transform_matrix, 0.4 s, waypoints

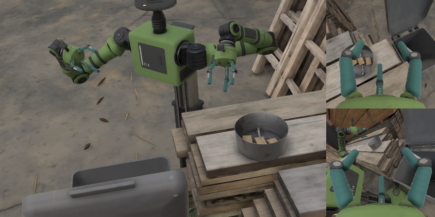R 408 -90 1348, 4 99 -12, 100 -4 -1, 102. L 284 470 1341, 75 30 -59, 55 -77 32, 84. Camera 1444 1189 2194, -62 -55 -57, -60 79 -10
right matrix: 0.015 0.999 0.038 0.408 0.115 -0.040 0.993 -0.090 0.993 -0.010 -0.115 1.348; gripper: 0.102
left matrix: 0.355 0.553 0.753 0.284 0.566 -0.769 0.298 0.470 0.744 0.320 -0.586 1.341; gripper: 0.084

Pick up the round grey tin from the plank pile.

right matrix: 0.015 0.999 0.038 0.408 0.115 -0.039 0.993 -0.090 0.993 -0.010 -0.115 1.348
left matrix: -0.004 0.765 0.644 0.311 0.726 -0.440 0.528 0.522 0.687 0.470 -0.554 1.299; gripper: 0.079
